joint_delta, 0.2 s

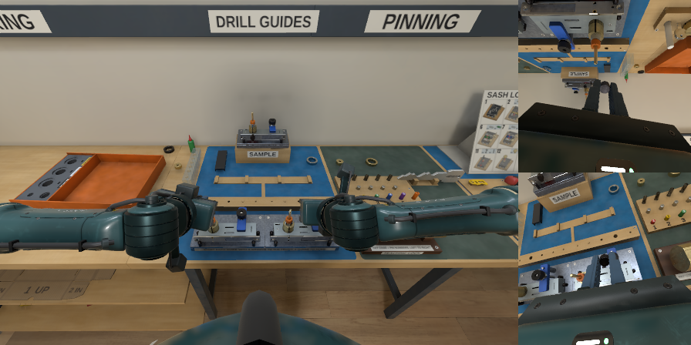R joints 79 45 -103 131 22 -82 -82, 456 -139 136, 74 0 -68, -1 -100 -2, 17. L joints 69 46 -88 138 18 -92 76, 438 139 178, 79 0 -62, 14 97 18, 17. Torso joints 461. Base. Head 0 41. Camera 113 0 547, 75 0 -66, 0 -100 0

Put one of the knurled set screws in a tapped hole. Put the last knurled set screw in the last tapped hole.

R501434403544345396426492 L379452434520216432697492 B500500500 E499499
